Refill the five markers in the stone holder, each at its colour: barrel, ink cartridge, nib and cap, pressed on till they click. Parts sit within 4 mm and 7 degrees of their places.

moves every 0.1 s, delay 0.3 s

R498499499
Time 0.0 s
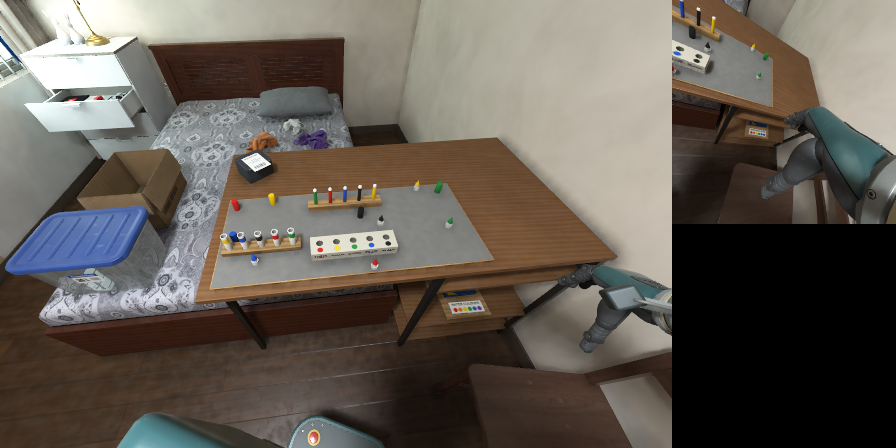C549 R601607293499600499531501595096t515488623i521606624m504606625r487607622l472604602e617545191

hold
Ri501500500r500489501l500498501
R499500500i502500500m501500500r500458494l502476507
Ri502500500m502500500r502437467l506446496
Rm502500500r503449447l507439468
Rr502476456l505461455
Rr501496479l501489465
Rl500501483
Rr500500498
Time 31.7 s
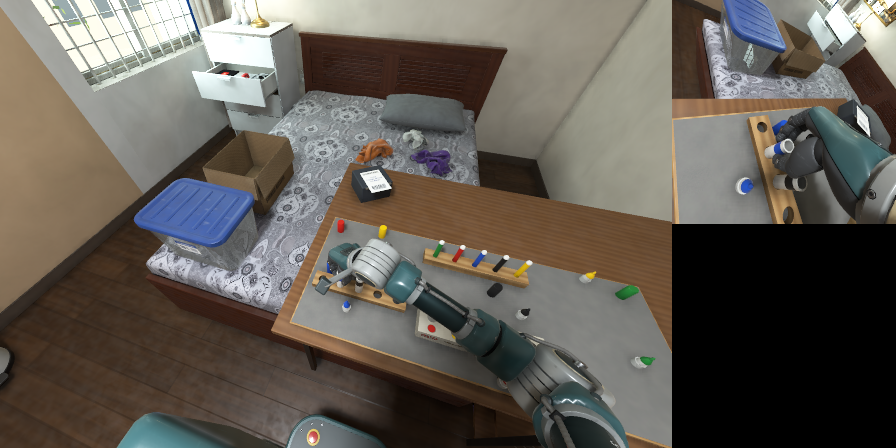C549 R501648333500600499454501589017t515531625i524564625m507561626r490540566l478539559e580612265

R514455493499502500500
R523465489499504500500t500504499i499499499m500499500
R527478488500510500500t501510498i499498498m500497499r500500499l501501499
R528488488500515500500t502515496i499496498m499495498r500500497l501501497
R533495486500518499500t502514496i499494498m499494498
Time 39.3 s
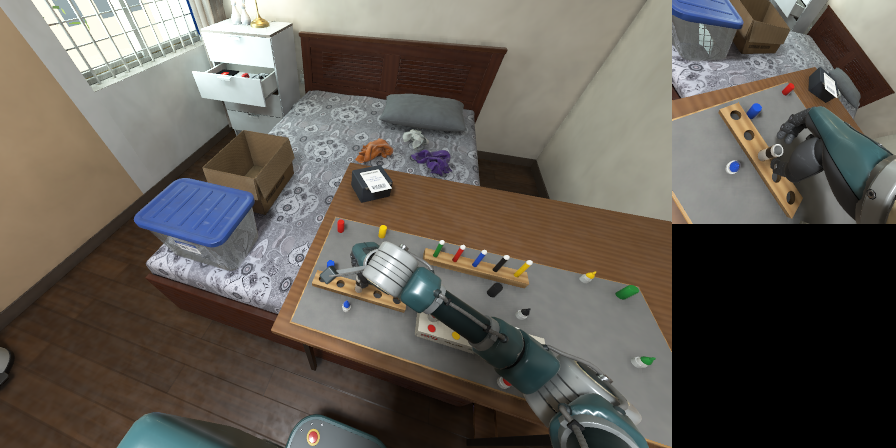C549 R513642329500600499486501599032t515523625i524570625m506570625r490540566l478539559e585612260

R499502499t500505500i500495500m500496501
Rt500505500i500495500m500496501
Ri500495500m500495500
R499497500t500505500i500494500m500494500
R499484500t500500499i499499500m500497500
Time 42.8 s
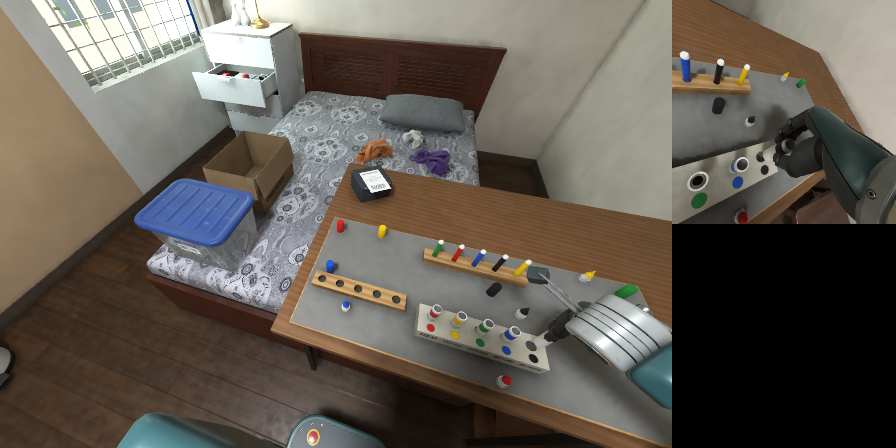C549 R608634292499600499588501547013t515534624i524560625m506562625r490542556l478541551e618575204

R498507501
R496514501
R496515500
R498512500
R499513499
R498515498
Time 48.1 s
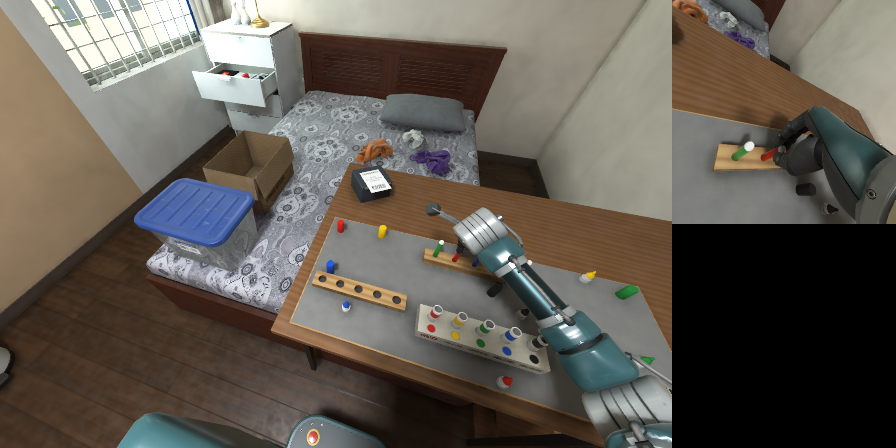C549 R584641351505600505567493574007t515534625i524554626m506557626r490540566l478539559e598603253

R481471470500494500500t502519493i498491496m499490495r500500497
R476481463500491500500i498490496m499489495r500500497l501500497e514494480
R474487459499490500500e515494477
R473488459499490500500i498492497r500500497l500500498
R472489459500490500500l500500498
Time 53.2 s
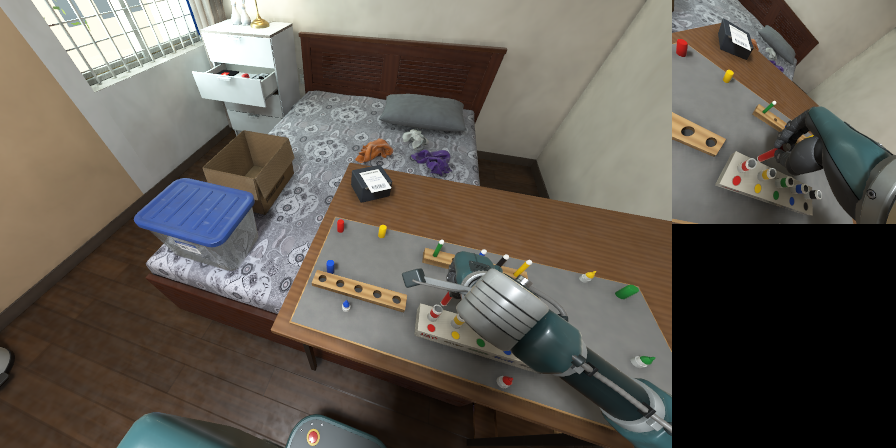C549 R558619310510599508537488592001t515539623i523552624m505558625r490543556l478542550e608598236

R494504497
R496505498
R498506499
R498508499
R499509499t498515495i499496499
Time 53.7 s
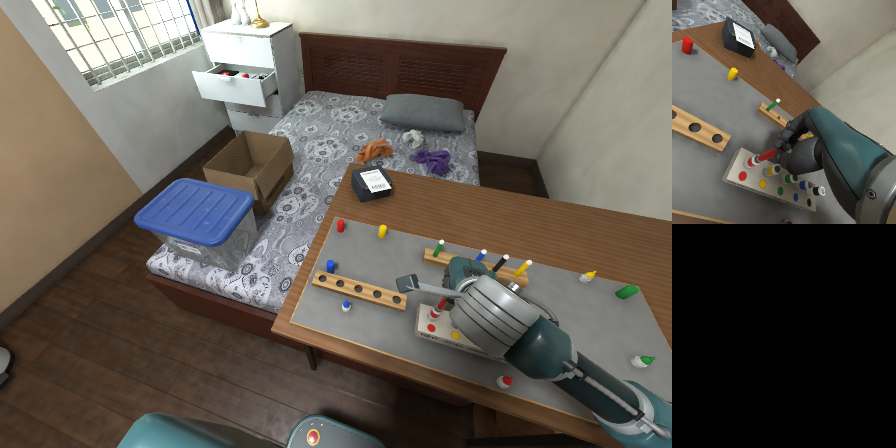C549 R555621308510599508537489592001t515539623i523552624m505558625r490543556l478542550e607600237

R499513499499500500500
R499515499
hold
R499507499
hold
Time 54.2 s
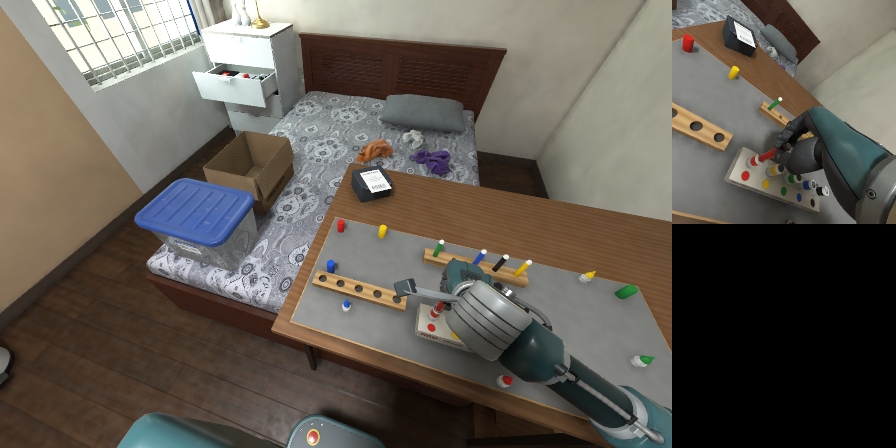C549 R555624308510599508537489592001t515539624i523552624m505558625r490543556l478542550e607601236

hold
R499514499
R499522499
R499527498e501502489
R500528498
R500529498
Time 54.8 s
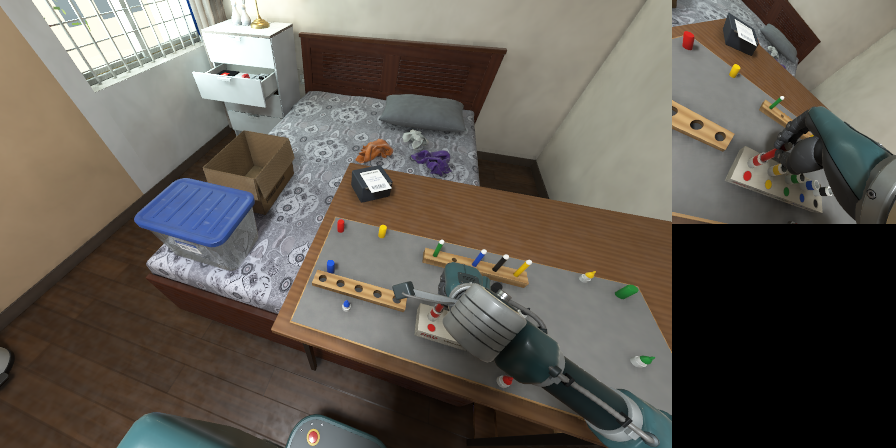C549 R555627309510599508537488592001t515539624i523551624m505557625r490543556l478542550e607602234

R500529498t497515494m501487494
R499527499
R499525499
R499519498t503517493i499495498m499489496
hold
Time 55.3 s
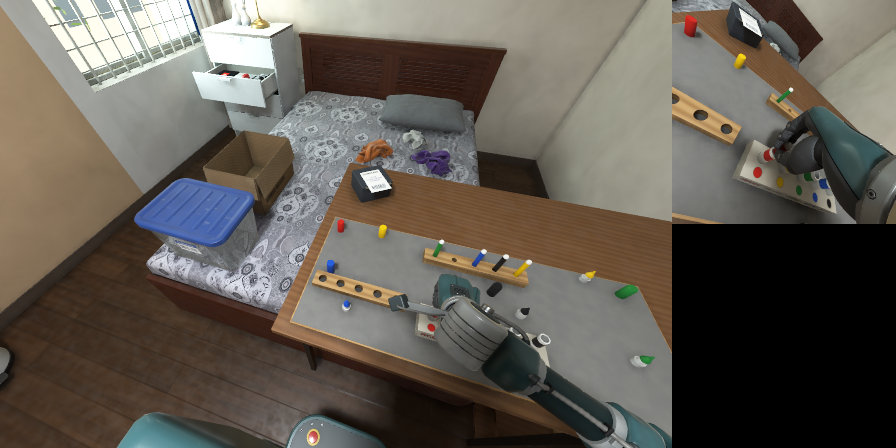C549 R555639309510599508537488592001t514539623i523551624m506558625r490543556l478542550e606604230

hold
R501511498t503512495i499496498m500491496
R501504498t501504499i500499500m500497499
R500503499t500499500i500501500m500501500
Rt499499500m500501500
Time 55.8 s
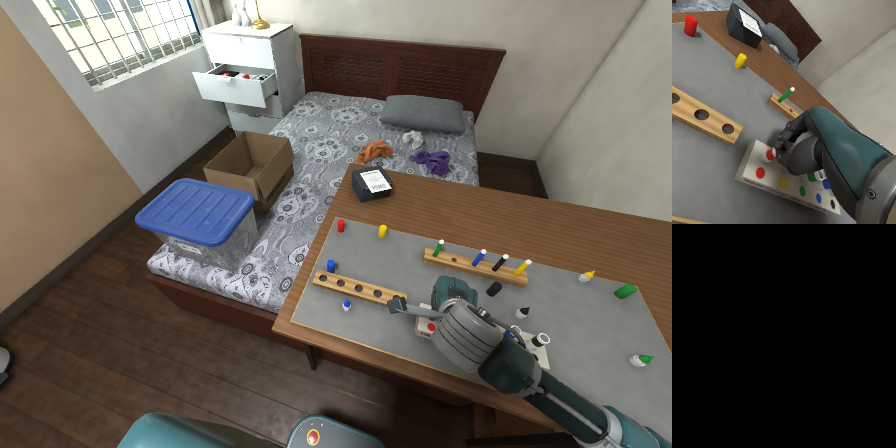C549 R555639309510599510537487592001t513539623i523551624m506559625r490543556l478542550e606605230

Rt499498500i500503500m500502500
R499501498t500498500i500504500m500502500
R499492498t500494500i501510501m500505500r500499501l500499501
R499480499t501492501i501514502m501505500r500499502l501497503
R499470500t502494501m501503500r500498506l500499504e505490511
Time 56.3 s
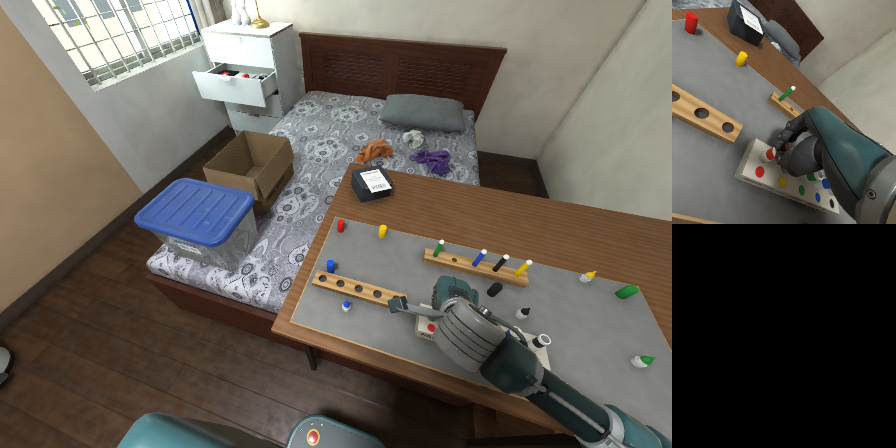C549 R555639308510599508537489592005t513537623i523551623m506562626r490543556l478542550e606604230

R499468500499500500500i500505501m500499500r500499504l500499503
R501473500497500503500l501500506
R501480501495500507500r500498503l501499504
R502488501495500507500r500498503l501500504
R501494500496499506500r500499503l500500502
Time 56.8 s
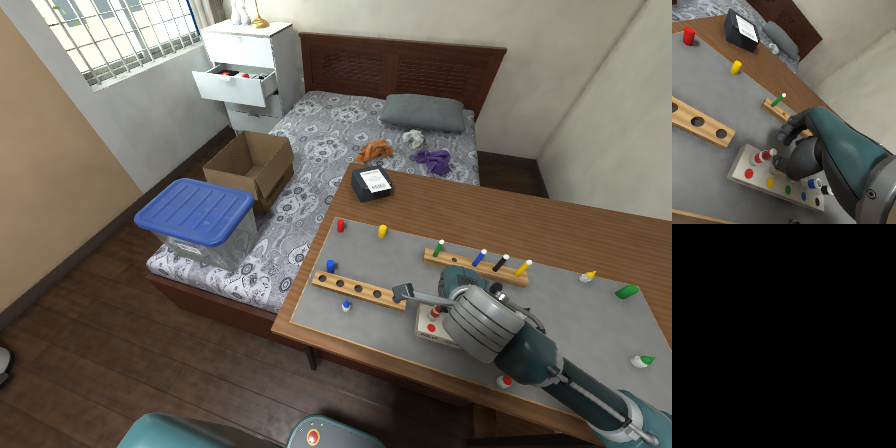C549 R555627308509599506537491592021t515529624i524565625m506566626r490541561l478540555e607601234

R500497500r500500502
R499499500499500501500
Rr500501501
Rr500501501
Rt500502500i500498500m500497500
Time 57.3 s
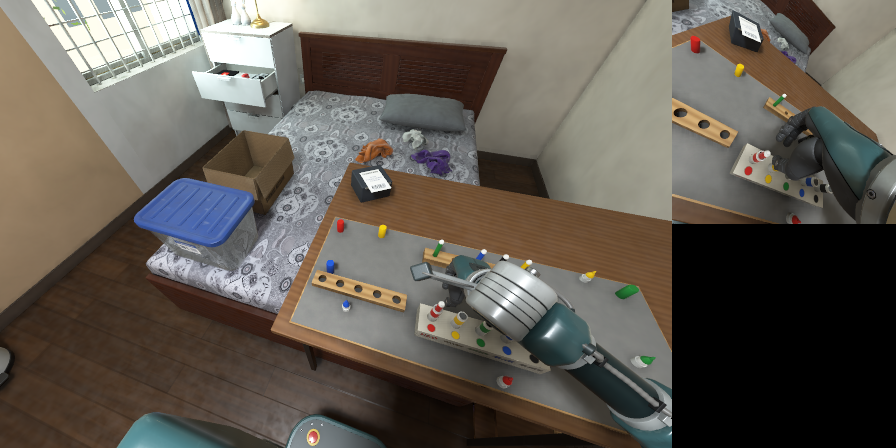C549 R556622308500600499537501593021t515529624i524565625m506565626r490539565l479539559e609598235

R496502499t500504500i500495500m500494500
R494504499t500504500
R494506499t500504500i500495500m500494499
R494506498t500504500i500495500m500494499
Rt500504500i500495500m500495500
Rt500504500i500495500m500496500
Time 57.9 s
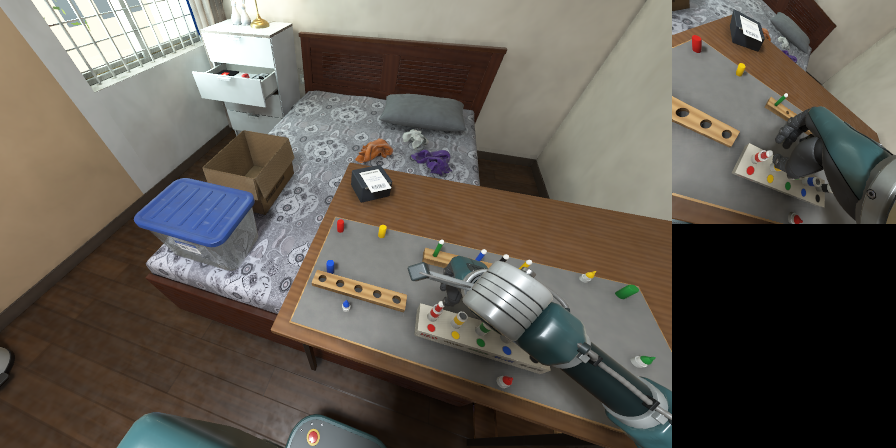C549 R555623308499600499537501593013t515532624i524561625m506560626r490540566l479539560e608599235

Rt500504500i500495500m500496500
R499501500t500504500i500495500
R499503500t500504500
R498506499t500504500
R498507499t500504499i499497499m500497499
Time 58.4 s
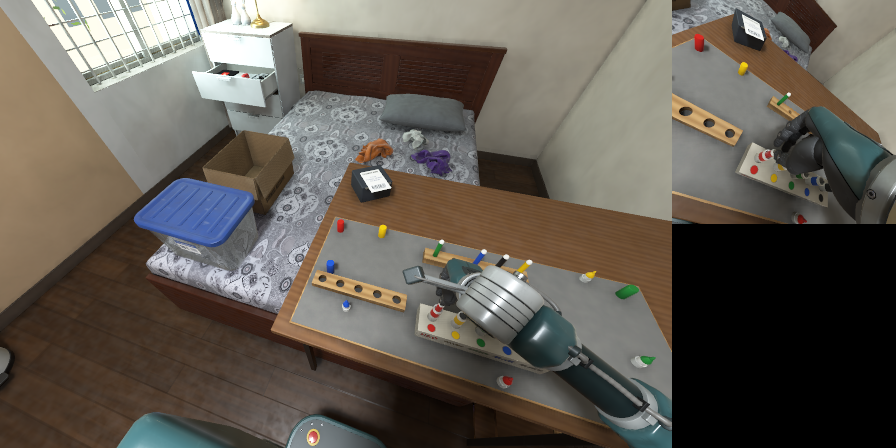C549 R554625308499600499537501593000t515538624i524554626m506553625r490540566l479539560e607600235

R499507500t501510497i498494498m500494498r500500498l500500498
R501510500t501510496r500500497l501500497
R502514500t500503499i500498499m500498499
R503516500m500499499r500500497l501500497
R503516500r500501498l500501498
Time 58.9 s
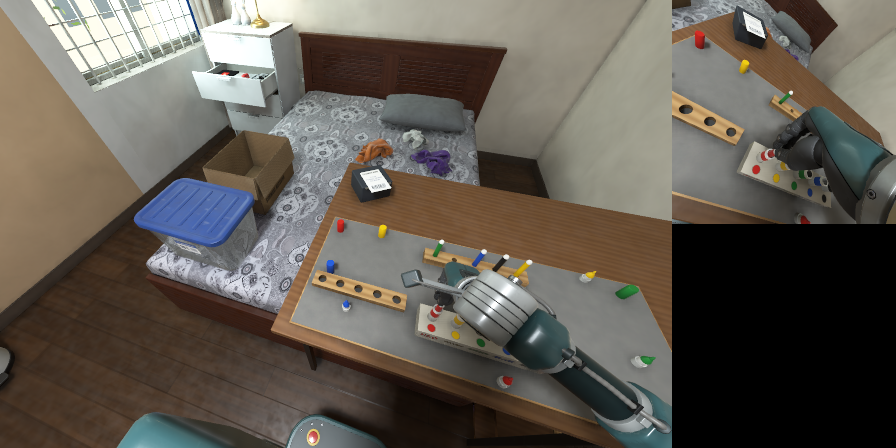C549 R554628308499600499537501593000t515542624i524550625m506550625r490540565l479539559e607601234

R502517499t500505499
R502519499t500508497i499496499m500500502
R501516499t500509497i499497499m500502502
Rt500510496m500502502r499500499
Rt499511496i498496498m500503503l500500499
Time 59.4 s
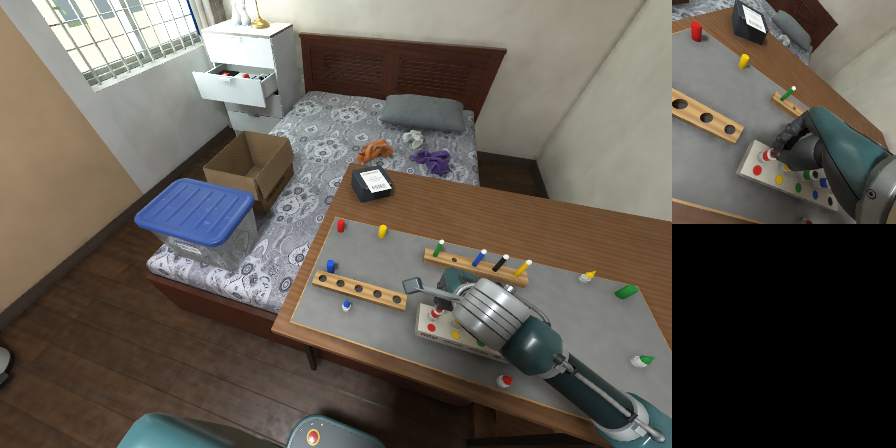C549 R556634309500600500537500593000t516540625i524550625m506545621r491541561l479540555e608602231

Rt499511496i498495498r500501498
hold
R501507499t499512496i498493497m501504504r500501498l500501499
R501506499t499513495i498492497l500501498
R501498499t499514495m500503504r499501498
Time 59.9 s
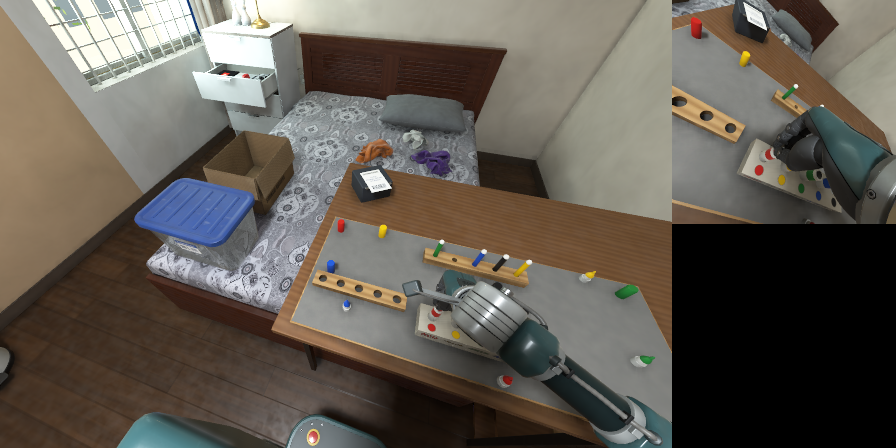C549 R556636309499600500537500593000t517543624i524551626m505541618r490541560l478540554e608602230

R500488500i497491497m500501503e503493504
R499476500t500511495i497493497m500502501e504490508
R497471499t500510496m500502501e504491510
R497474498t500504498i499498498m501507502r500499502l501499501
R498480499t499493500i500507500m501516504r500499504l501498503
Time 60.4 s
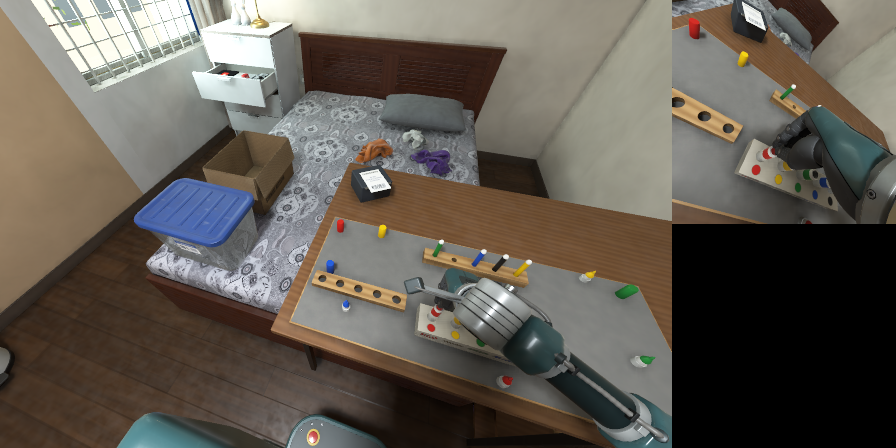C549 R556633309499600499537501593000t517545623i524551626m505542622r490543557l478541552e608601230

R499490499t498485501i501513500m501521504r500498507l501498506
R499497499t498484502m501519504r500499506
Rt499489501i500507500r500499505
Rr500500502l500500502
Ri499501500
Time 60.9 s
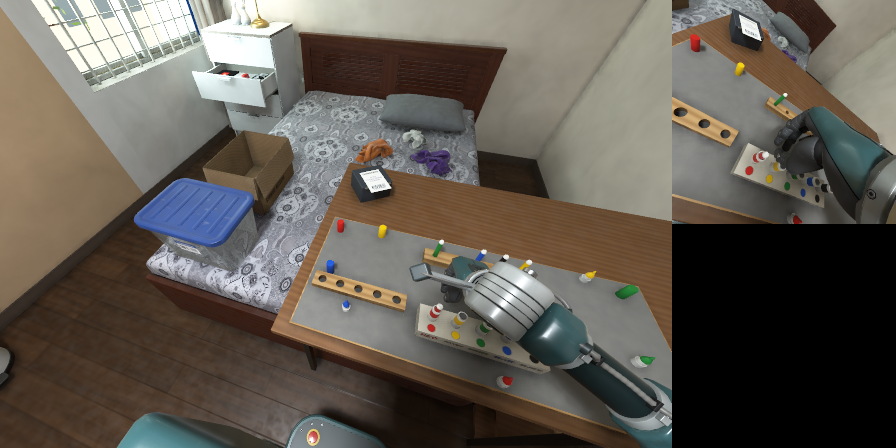C549 R556623308499600499537501593009t516536624i524560626m506559625r490541563l479539557e609598235

R500499501
R510499505501498499500
R523500510501495499500
R534500515501492500500
R541499518502491500500
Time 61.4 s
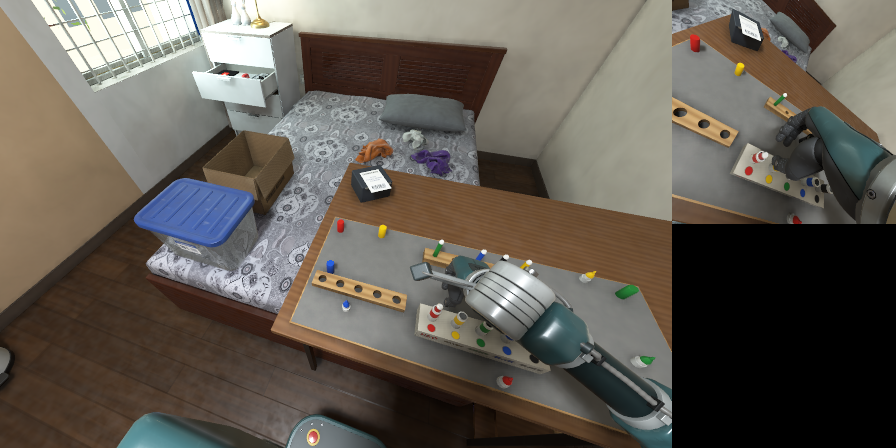C549 R557623309499600499536501593021t515529624i524565626m507565625r490540566l478539559e609598235

R544499519502490500500
R544499520502490500500
R543499520502490500500
R543499520502490500500
R544499520503490499500
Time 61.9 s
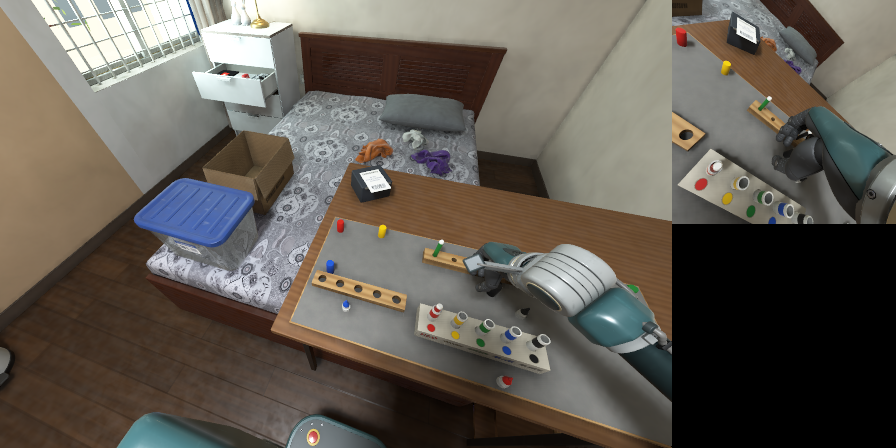C549 R577623318500600501521499598021t515529624i524565626m507565625r490540566l479539560e615588224

R544500520503490499500
R543505519502490499500
R542509519502490499500
R540514518502491499500
R537517516502492499500
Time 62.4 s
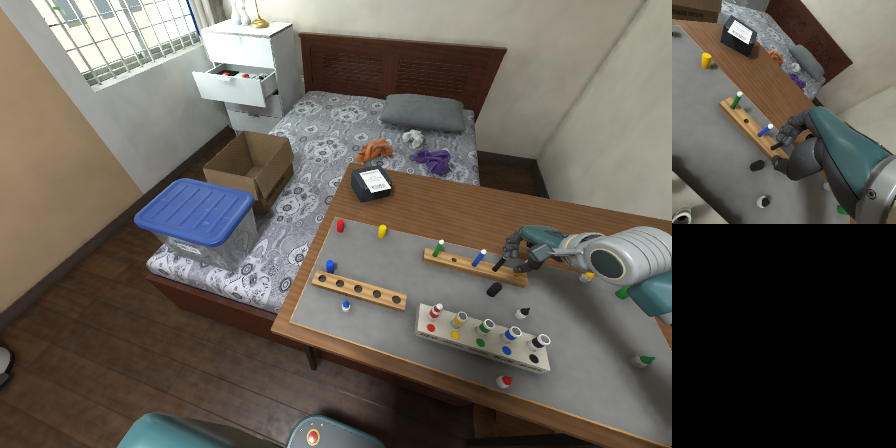C549 R602624330499600504502496600021t515529624i524565626m507565625r490540566l479539560e618582222

R528516512501494500500
R519513509501496499500
R509506504501498499500
R502502500
R499499499
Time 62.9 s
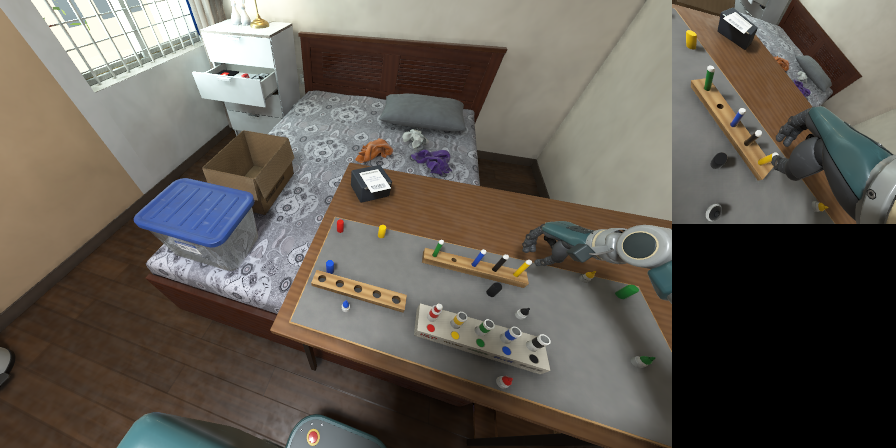C549 R621632338498600507488493599021t515529624i524565626m507565625r490540566l479539560e615585229

hold
hold
hold
R499507499
R499515499
R498518499499500500500
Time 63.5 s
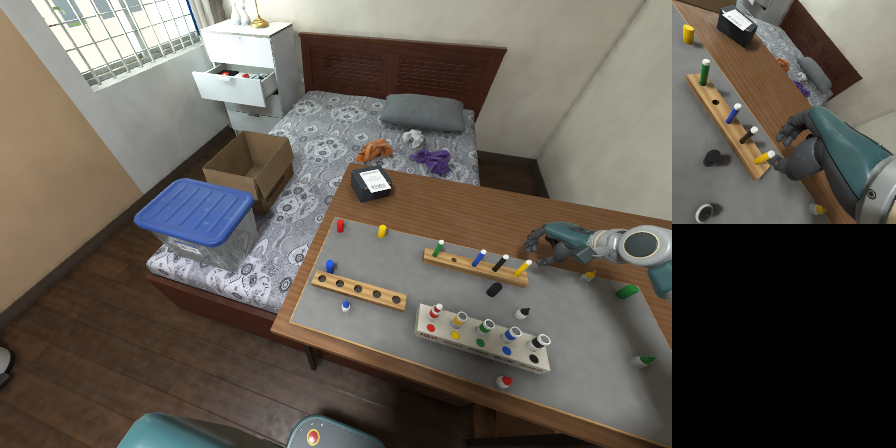C549 R622633339498600507487493599021t515529624i524565626m507565625r490540566l479539560e615586231

R498516499t500503500i500496500m500497500
R498511499t500505500i500494500m500495500
R499505499i500494500m500495500
R499501499t500504500i500494500m500494500
Rt500504500i500494500m500494500
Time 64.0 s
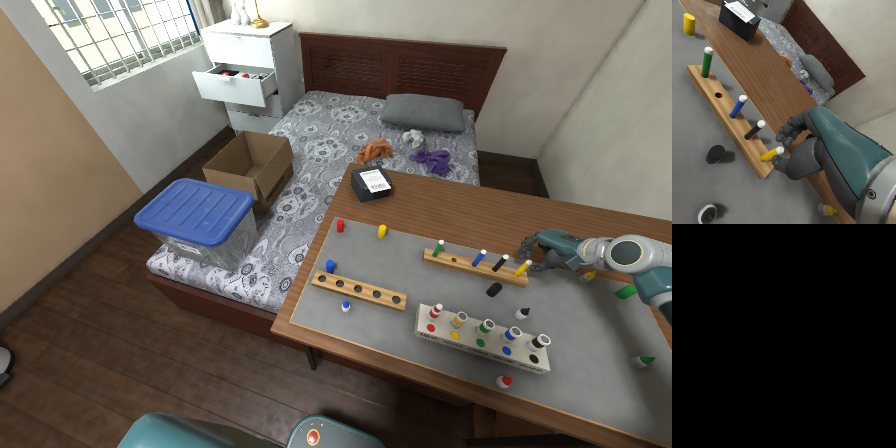C549 R622641339498600506487493599016t515531624i524562626m507563626r490540566l479539560e613589231

Rt500504500i500494500m500494500
R499497499t499500500i500495500m500499500
R499486499t500508497i499496498m499496497r500500499l500500499
R497473498t501516494i498494497m499493496r500500497l501500497e506487498
R488464493t502519493i498494496m499492495
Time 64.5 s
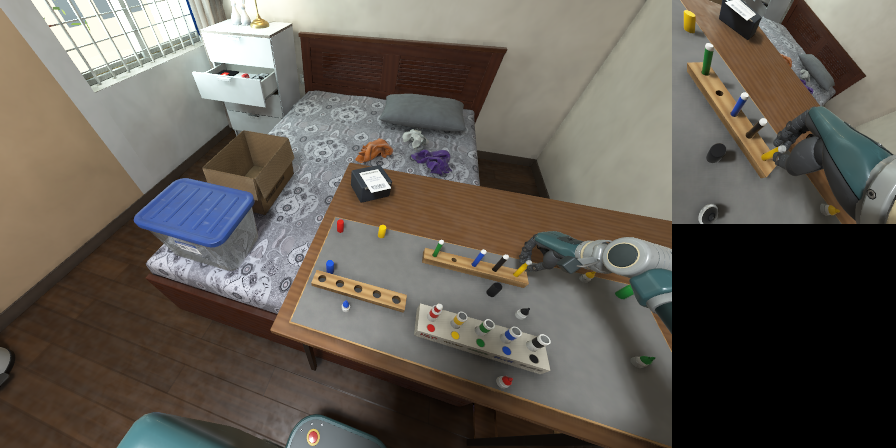C549 R622642339498600506487493599006t515534625i524555626m507556626r490540566l479539560e613590232

R478464486500501500500t502513496i499495498m500493497r500500497l501501497
R468473479500503500500r500500497l501501497
R461484475500504500500t502514495i498494497m500492496
R457489473500504500500t501516494i498492497m499491496r500500497l500500498
R457490473500504500500t502518493i498492496m499490495r500501497l500500498
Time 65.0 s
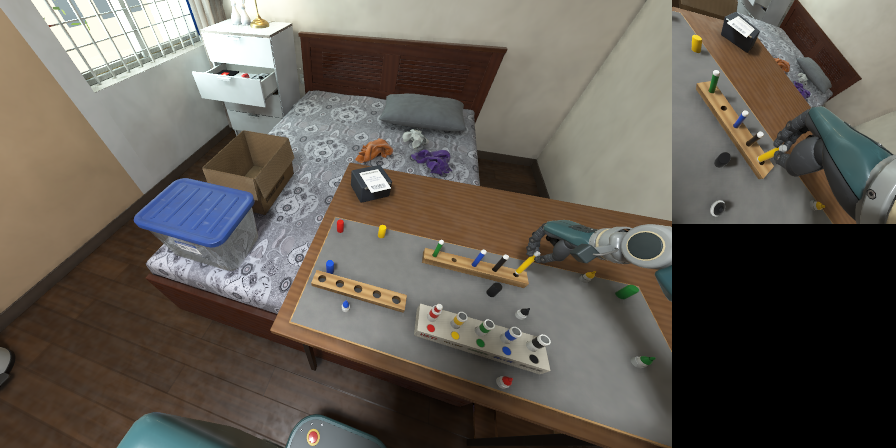C549 R616627335499600507488493599004t515536624i524554625m506556625r490540562l479539556e617583227

R457490473500503501500l500500498
R457490473500503501500r500501498l500501498
R458490473499504500500r500501498
R458490473499504500500
R458490473500504501500
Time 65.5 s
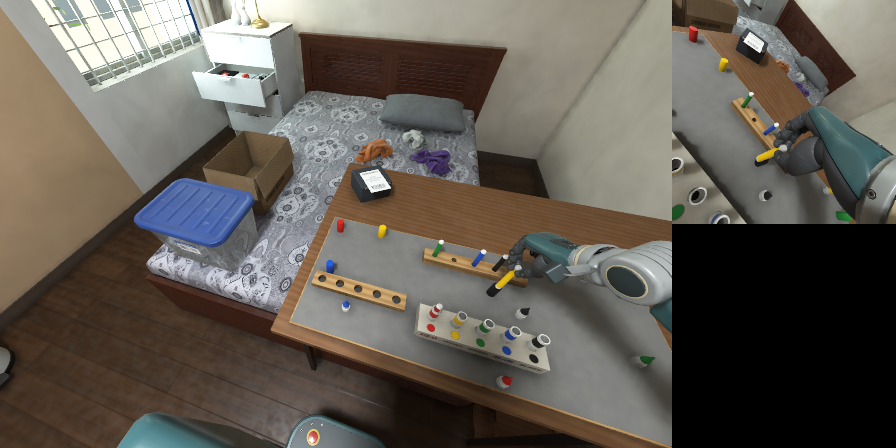C549 R595621321500600507495493600002t516537623i524553624m506556625r490541558l479540553e619576214

R460490474500503500500i498493498r500501499l500501499
R467492479499502500500
R476495486499502500500
R487497493
R495499497t500511496i498496498m499492496r499501499
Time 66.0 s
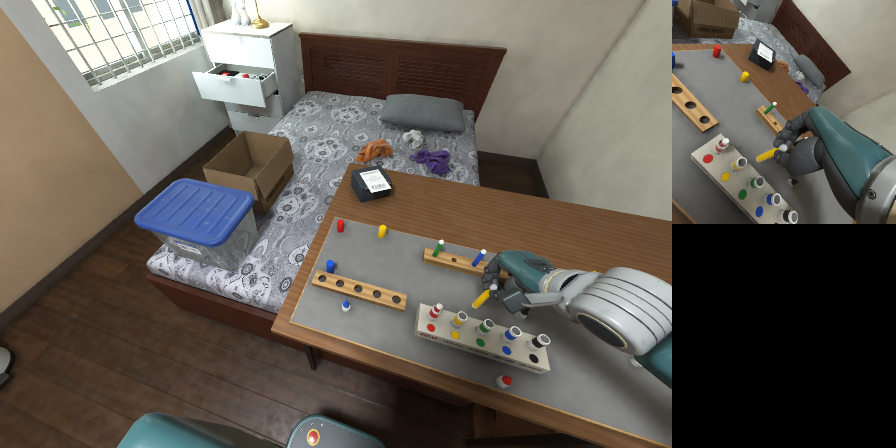C549 R573615307501600508502492600002t516537623i524553625m506556625r490542556l478541551e620573210

hold
hold
R497505499501500500500
R496510499
R497511499501500500500
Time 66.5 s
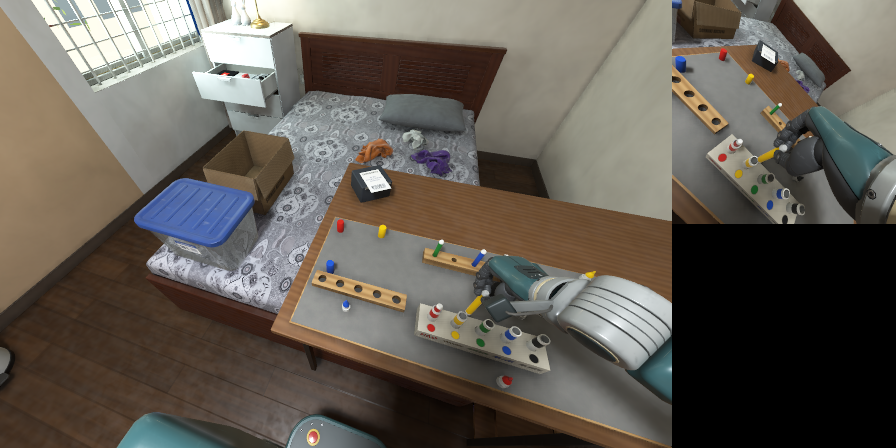C549 R569614304501600507504493600003t516537623i524554625m505556625r489543556l478542551e619575211

R498508500
R498507500
R498507500t499511496
R499508499
R499509499
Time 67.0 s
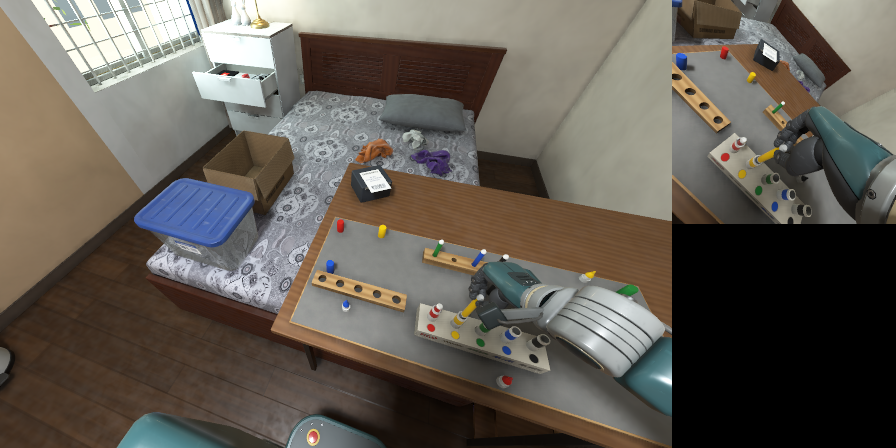C549 R568619304500600508504492600003t516537623i524554625m505556625r489543555l478542551e619576210

R499511498t499512496i499494498
R499513499t499514495m500491496
R499510499t500516494i498493497m500490495
Ri498493497
Rt500516494
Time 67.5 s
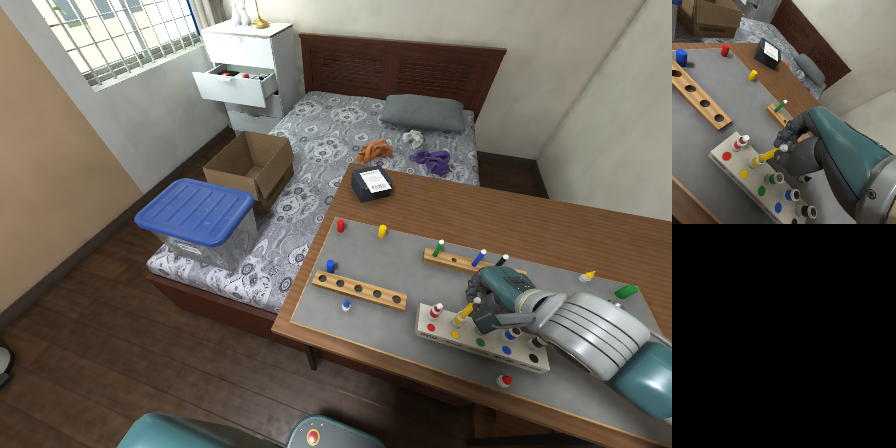C549 R568623304501600509504491600002t515537623i524553625m505556625r489543555l478542551e619577210

hold
R499506499
R499515499
R499525499
R499531499
R499534499
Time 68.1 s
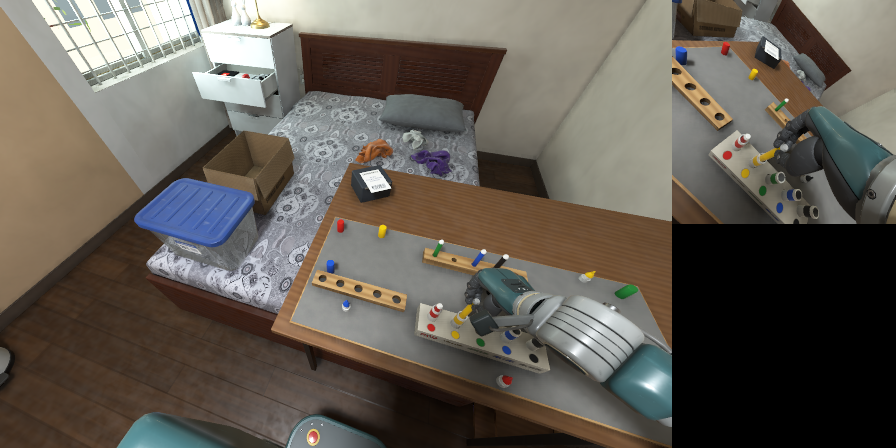C549 R569625304501600509504491600002t515538623i524552624m506557625r489543555l478542551e619578210

R498533499
R498529498
R499519498
Rt502517494i498493497m500490496
hold
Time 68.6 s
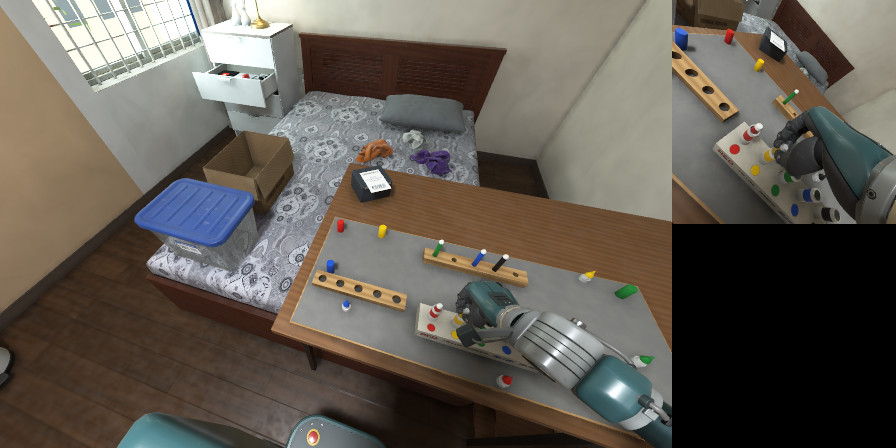C549 R568638304501600509504491600002t515538623i524552624m506557624r489543555l478542551e617583209

hold
R500507498t501508497i499496499m500495498
R499504498t499500500i500499500m500499500
R499503499t500499500i500501500m500501500
Rt500498500i500502500m500501500
Rt500498500i500503500m500502500
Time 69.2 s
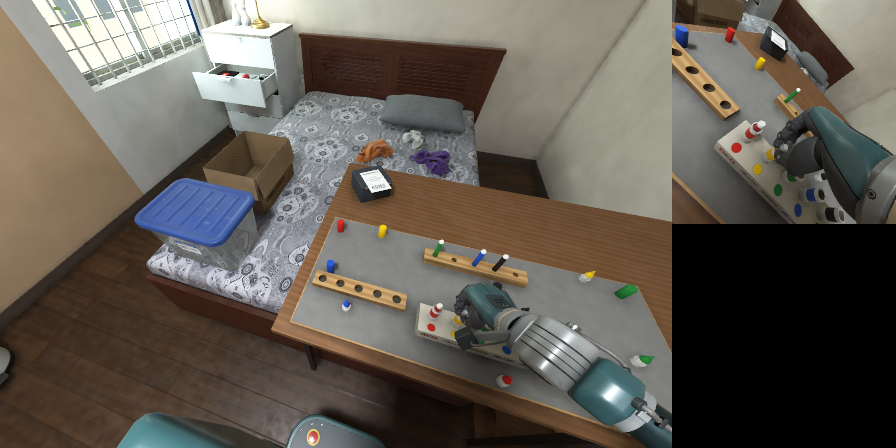C549 R568639304501600509504491599002t516538623i524552625m506557625r489543555l478542551e617584209

R499500499t500501500i500501500m500499500
R499487499t500495500i500508500m500506500r500499501l500500501
R499474502500499500500t500494500i501512500m500508500r500498504l500498504
R500475513500494500500t500493501i500512501m501508500l501497504
R500484525500488500500t500497501i500506501m501503501r500499506l501499504
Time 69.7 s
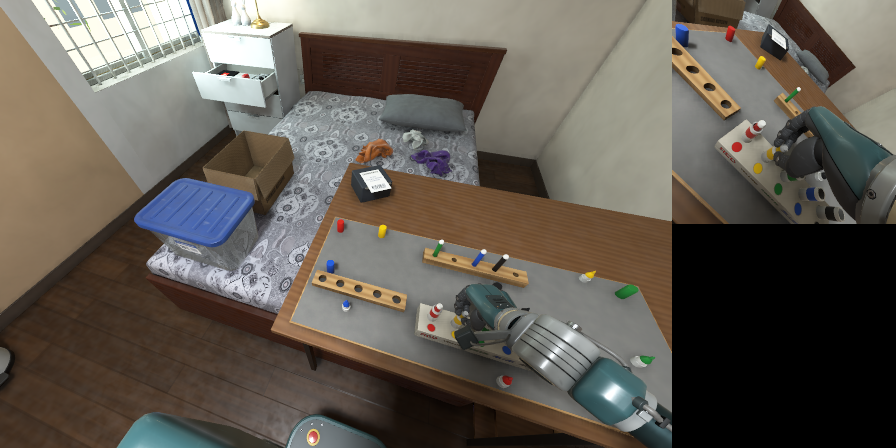C549 R568639304500600508504492600006t515535624i524554624m505559625r489543556l478542551e616584209

R501493534500484500500i499501501l501500502e500504523
R501498537500482500500m500499500r500500504l500500502
R501499538500481500500l500500502
R500499538500481500500r500500502
R501499538500481500500r500500502l501500502
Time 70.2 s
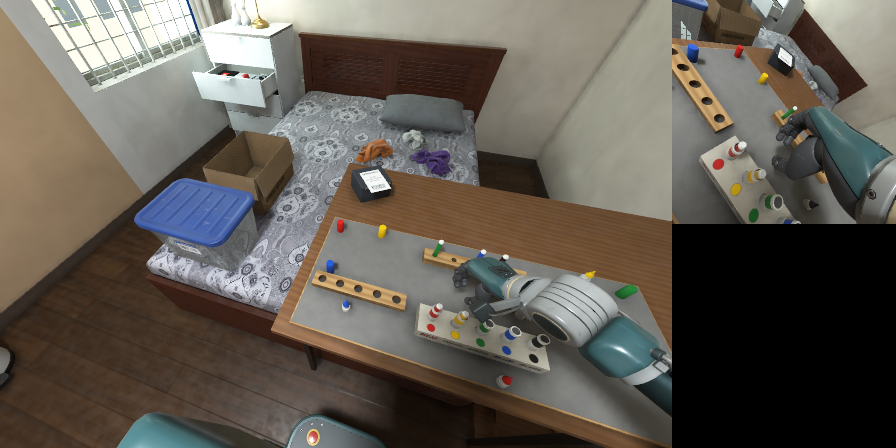C549 R569630315499600508485492599022t515528624i524566625m506566626r490541562l478540556e617583216

R501499538500481500500
R501500538500481500500r500499501
R500500537501482500500l500500501
R500501533501482500500
R501503529500483499500
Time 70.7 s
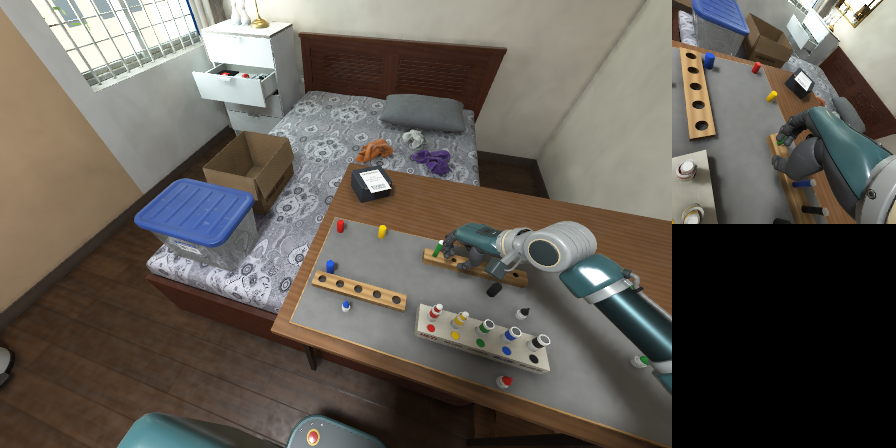C549 R569630336495600505451493587022t515529624i524565625m506566625r490541565l479539558e614588234

R501507526500487499500
R500510523501490500500
R499507513
hold
R499499498500500499500
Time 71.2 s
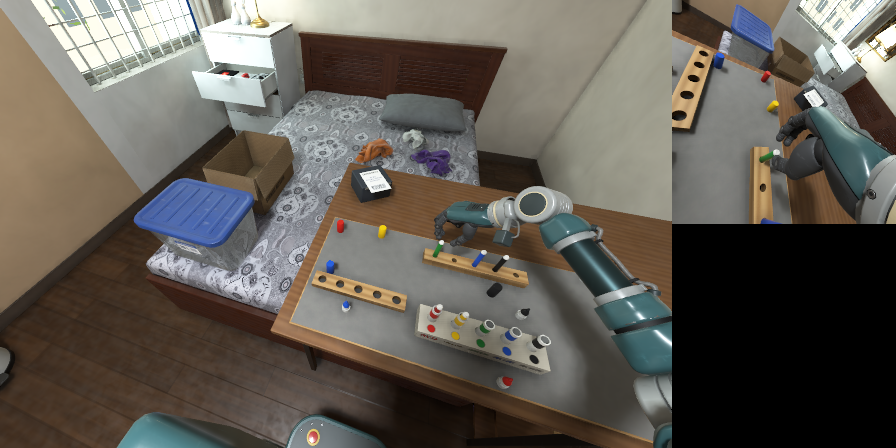C549 R570633353493600504428493569022t515529624i524565625m506566625r490540566l478539559e605591254

hold
hold
R499507501
R500513501501500499500
R500516500
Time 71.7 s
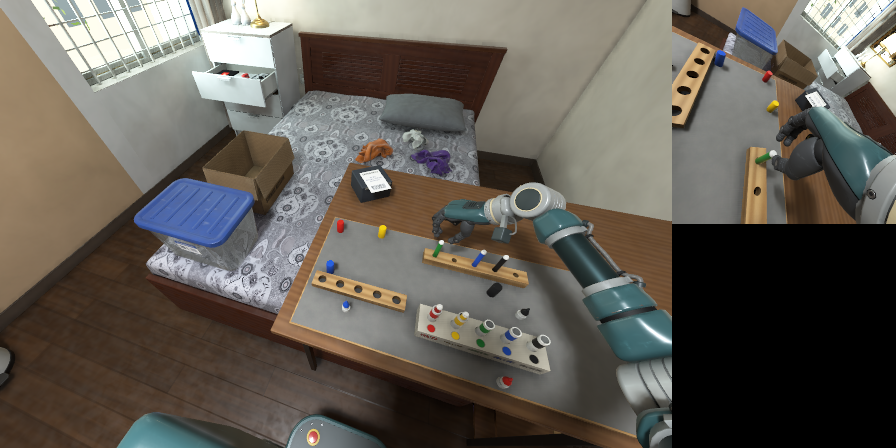C549 R570634355493600504426492567022t515529624i524565625m506566625r490540566l478539559e603591258

R499515499t500503500i500498500m500498500
R498511499t500505500i500495500m500496500
R498505499t500505500m500496500
R499501499t500505500i500495500m500495500
Rt500504500i500495500m500495500
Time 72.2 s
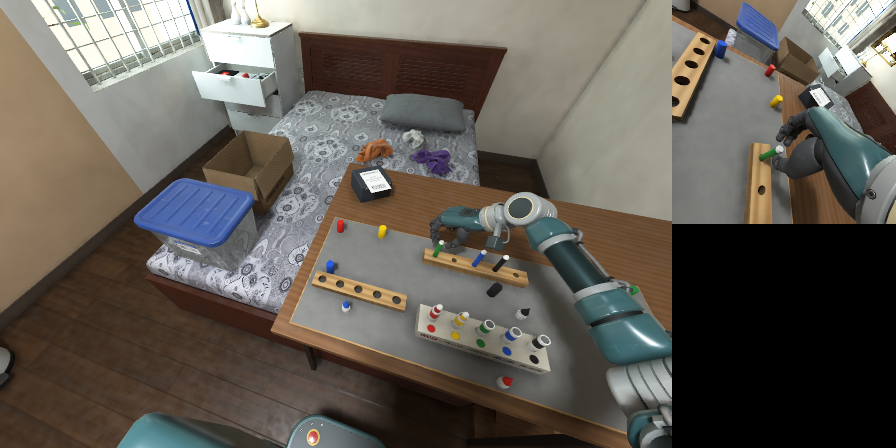C549 R570641355494600505426493567019t515530624i524564625m506565625r490540566l478539559e602594258

Rt500504500i500495500m500495500
R499497499t500505500i500495500m500495500
R499485499t500501500i500499500m500499500
R499471497t501509497i499496498m500497498r500500499l501500499
R500466490500502500500t502517493i498493496m499494496r500500497l501500497
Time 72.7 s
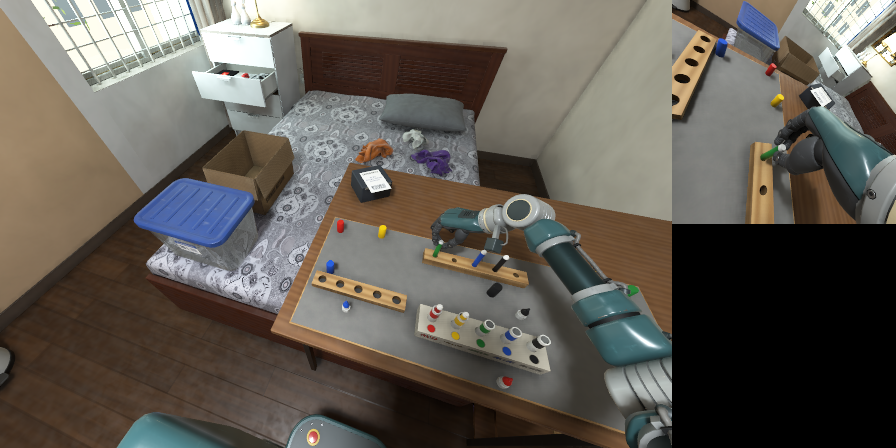C549 R570642355494600505426492567007t515535625i524557626m506558625r490540566l478539559e601594258

R502468483500506500500t502522491i498490496m499491495e517486484
R503478480500511500500t502520492r500500497
R503488480500516500500i498489496r500500497l501500498
R502493477500518500500t501517493i497489496l501501498
R503493473500518500500r500500497l500501498
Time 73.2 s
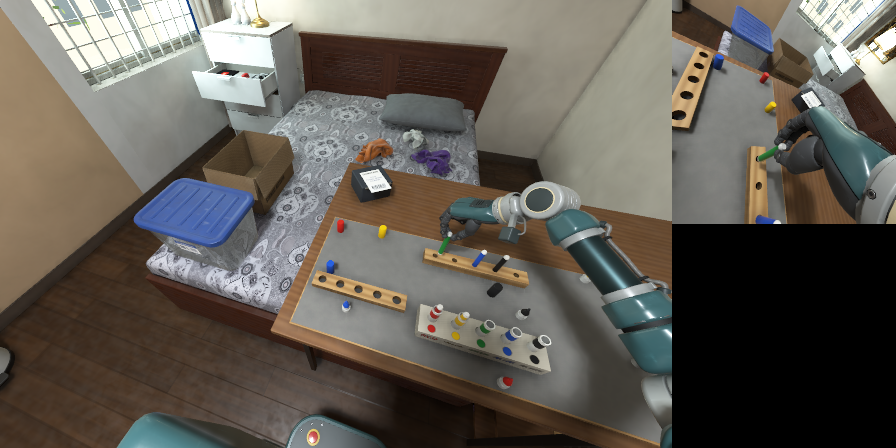C549 R572627350495600505430493571003t515539624i524557625m506557624r490540563l479540557e606589254

R504493470500518500500
R504493470500518501500r500501497l500500498
R504493470499519501500
R504493471499519500500i498488495r500501498l500501498
R504493471500518500500
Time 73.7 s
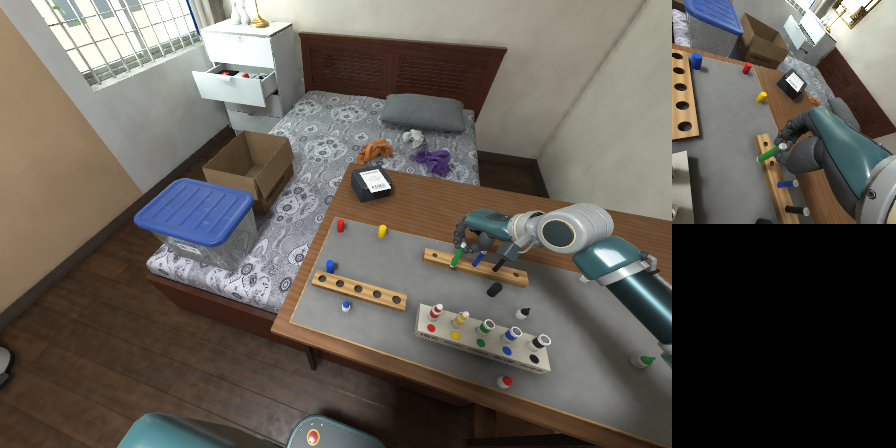C549 R574623337497600507457493590002t516539624i524557625m505557624r490540559l479540554e614585237

R504493471500518500500
R504493470500518500500r500501499l500501499
R504493470499518500500
R504493471499519500500
R504493471500519500500m500491496r500502499
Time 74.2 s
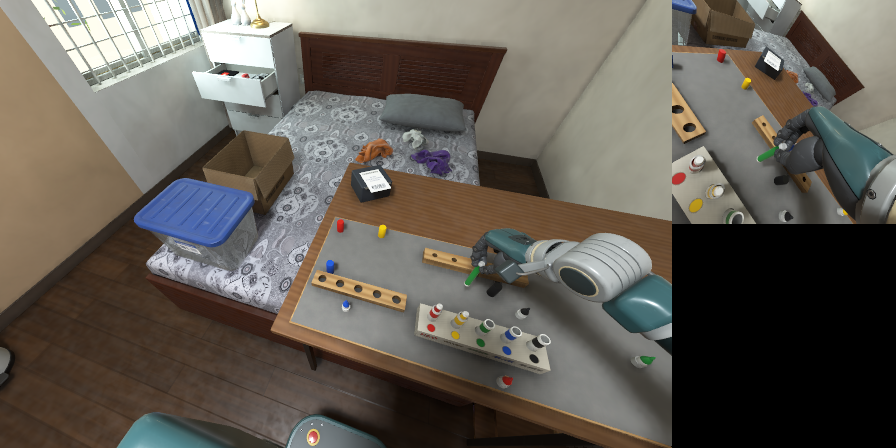C549 R578619322499600508491492599002t516539624i525556625m505557624r490541557l478541552e619579222

R504493471500518500500
R504493472500517500500
R503494477499514500500
R502496483499510500500
R500498492500506500500
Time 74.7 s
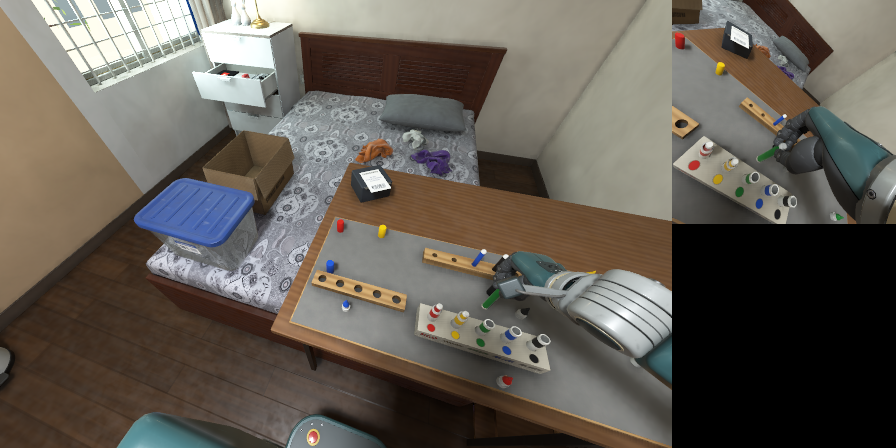C549 R581616306502600508525492596001t516539624i525556625m505556624r490543556l478542551e620571210

R499499497
hold
hold
R498505498501500499500
R497510497501500498500
R498510497
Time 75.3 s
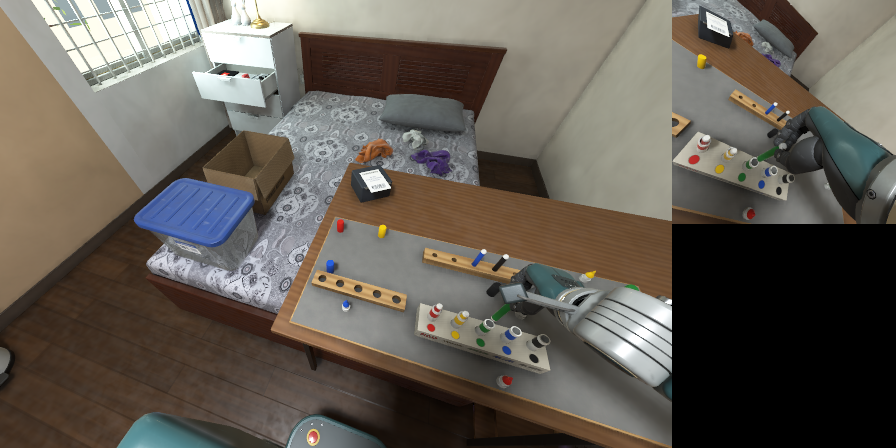C549 R582614300503600507538492592001t516539624i525556625m505556624r490543556l478542551e620566206

R498508499
R499507500501500500500
R499507500
R499508499
R498510499
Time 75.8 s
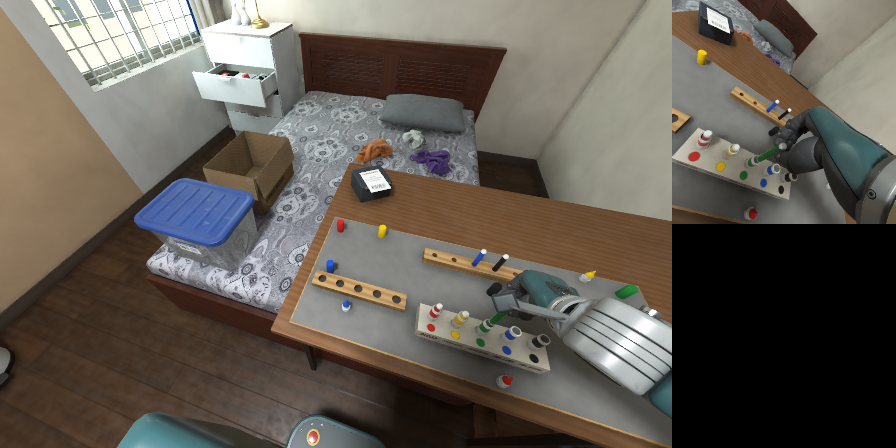C549 R582618299504600508538491592001t516539624i525556625m505556624r490543556l478542551e620567206

R498512498
R498514498t500515494i496489496
R499512499
hold
hold
